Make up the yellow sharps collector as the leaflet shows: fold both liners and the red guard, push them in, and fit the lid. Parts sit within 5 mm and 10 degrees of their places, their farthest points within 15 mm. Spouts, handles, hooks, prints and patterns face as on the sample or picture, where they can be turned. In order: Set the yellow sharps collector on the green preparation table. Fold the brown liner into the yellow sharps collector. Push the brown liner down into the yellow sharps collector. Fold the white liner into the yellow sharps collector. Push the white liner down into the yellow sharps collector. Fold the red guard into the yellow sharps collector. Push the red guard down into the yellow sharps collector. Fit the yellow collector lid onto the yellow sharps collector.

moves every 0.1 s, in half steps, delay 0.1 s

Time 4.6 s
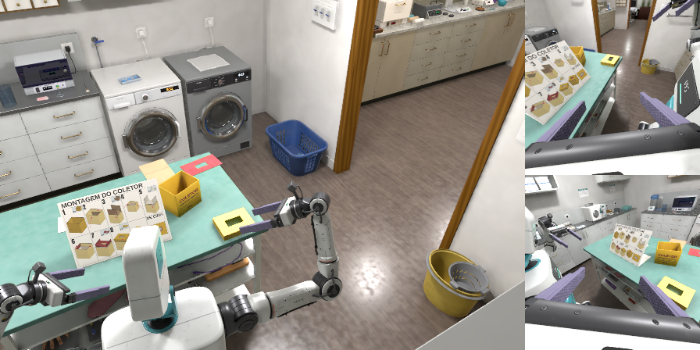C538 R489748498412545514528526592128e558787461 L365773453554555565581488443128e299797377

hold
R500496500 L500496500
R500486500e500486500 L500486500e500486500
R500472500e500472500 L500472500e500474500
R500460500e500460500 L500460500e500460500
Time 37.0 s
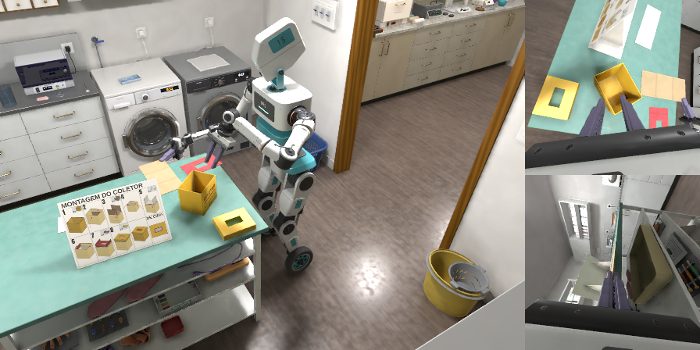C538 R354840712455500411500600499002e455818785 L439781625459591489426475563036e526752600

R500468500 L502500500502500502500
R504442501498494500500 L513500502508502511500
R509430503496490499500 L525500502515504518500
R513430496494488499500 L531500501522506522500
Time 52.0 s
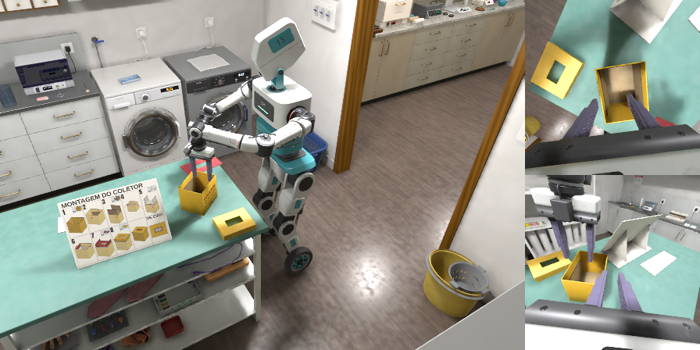C538 R408788657468549419407500536026e428792778 L427799625500600500407500536069e498745613

R496500503 L496500503 B510499446
B511499438
B513499432
L500500500 B514499427
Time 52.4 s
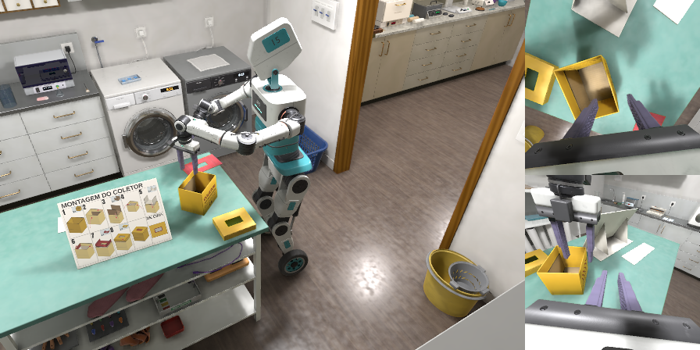C538 R393788678455549425414500552026e434792795 L406799643500600500414500552069e472745620

R498502500 L498502498500502500500 B514499425
B514499426
B513499429
B512499433
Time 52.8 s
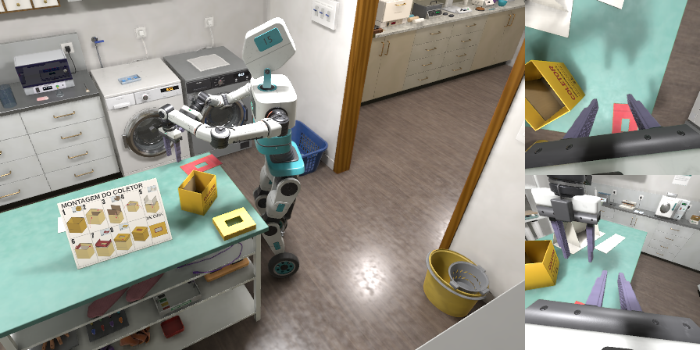C538 R380788705441549436426500568026e442792809 L386800668501600500427500569069e449745631

B511500441
B509500450
R501500496 B507500461
L502498498 B505500473
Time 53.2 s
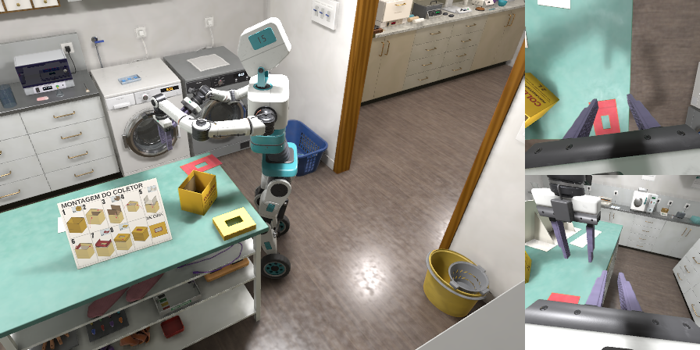C538 R373788733430549449441500581026e456792824 L371800696501600500442501582069e425745648

B503500486
R499500496 L501500496500498500500 B501500491
B500500482
R500500502 L500500500 B500500465
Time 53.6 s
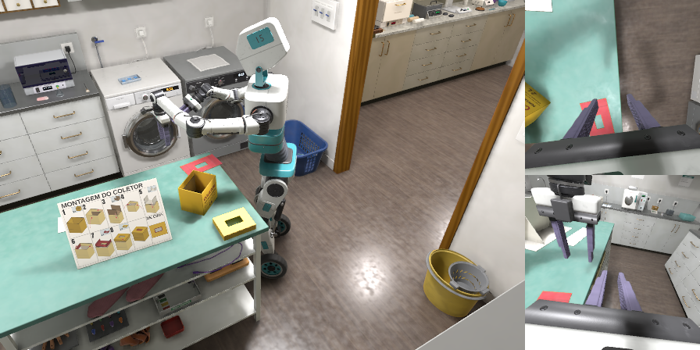C538 R373789740427549452445500584026e460792827 L369799703500600500446501584069e421745652

L499500506 B500500450
B500500442
B500500442
B500500450
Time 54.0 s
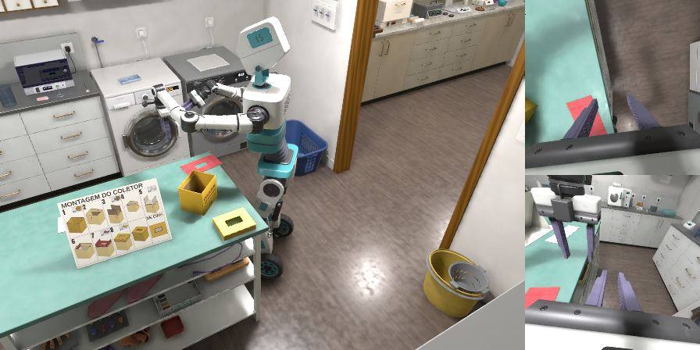C538 R377789762421549464459500591026e477792835 L367800726501600500459501591069e410745670

R500500500 B500500464
L500500498 B500500483
R499500496 L499500496
hold
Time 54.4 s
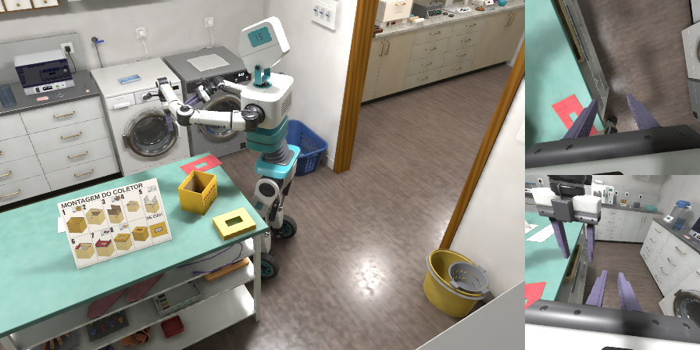C538 R380788775418549471467500594026e485792837 L368799740500600499468501595069e407745677

L500500498
hold
hold
hold
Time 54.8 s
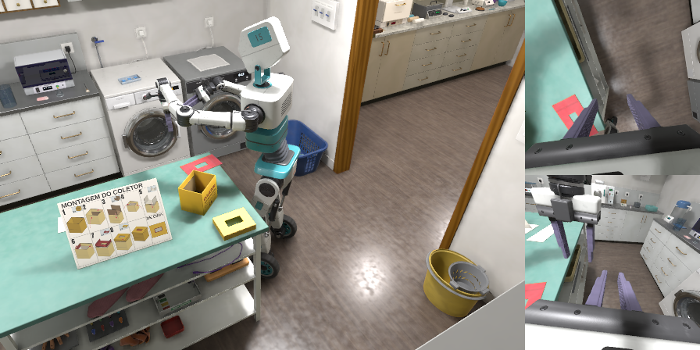C538 R380789774418549471467500594026e484792837 L368799739500600500467501594069e407745676

L493506473499500504500
L484512444497498507500
L476516421497498509500
L469520406496500511500
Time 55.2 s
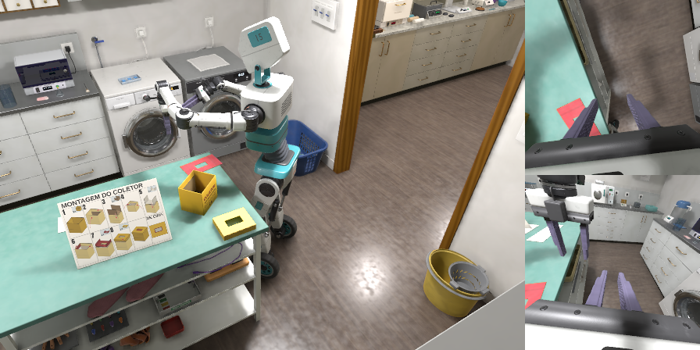C538 R380788774418549471467500594026e484792837 L365802729496600498466500594069e407746667

L468524400496500511500
L468524400496498511540
L466522398496498511540
L466522400496500509540
